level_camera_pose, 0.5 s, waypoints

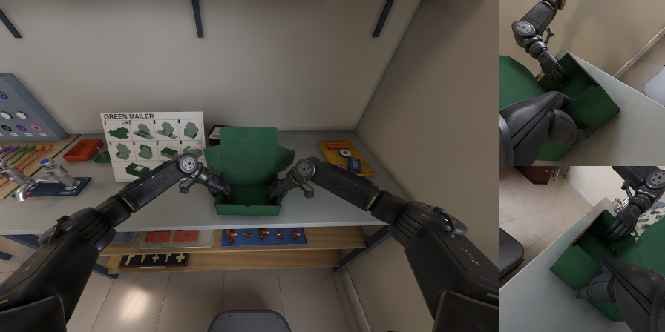R 121 578 380, 12 99 0, -99 12 6, 8, tips 13 42 104, 17 61 104, 4 64 104, -10 61 102, -23 63 91. L -122 564 388, -2 100 0, -100 -2 0, 20, tips 13 -34 103, 18 -67 106, 3 -68 105, -10 -67 102, -23 -72 92. Base. Head 0 45. Camera 594, 0 71 71, 100 0 0
R530644345512599500401512506008t500500500i500500500m500500500r500500500l500500500 L470641347498600500400498500020t500500500i500500500m500500500r500500500l500500500 B500500500 E500500

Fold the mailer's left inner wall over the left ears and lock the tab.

R531647345513599499401513506000t501510496i500499500r500498499 L470642348486599500401486500009t500495498i500500499m500498500r500499500l500498500
